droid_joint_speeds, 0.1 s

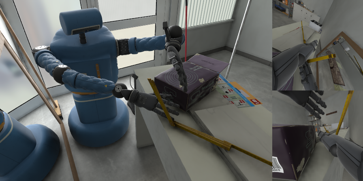R joints 120 -20 -103 43 53 -10 99, 739 331 754, 1 81 -58, 91 24 35, 28, tips 58 103 74, 33 143 96, 6 153 101, -22 146 95. L joints 138 62 -84 91 95 -54 85, 763 285 934, 30 -81 -51, -88 -43 18, 27, tips 58 -103 74, 33 -140 100, 6 -153 101, -22 -145 97. Torso joints 15. Camera 1303 61 1264, -80 19 -57, 25 97 -2

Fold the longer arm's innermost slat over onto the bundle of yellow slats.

[0.02, 0.02, 0.03, 0.04, -0.04, -0.03, 0.01, 0.71, 0.000, 0.000, 0.000, 0.000, 0.000, 0.000, 0.000, 0.000, 0.000, 0.000, 0.000, 0.000, 0.23, 0.51, -0.29, 0.93, -0.37, 0.43, 0.04, 0.72, 0.000, 0.000, 0.000, 0.000, 0.000, 0.000, 0.000, 0.000, 0.000, 0.000, 0.000, 0.000, -0.007]
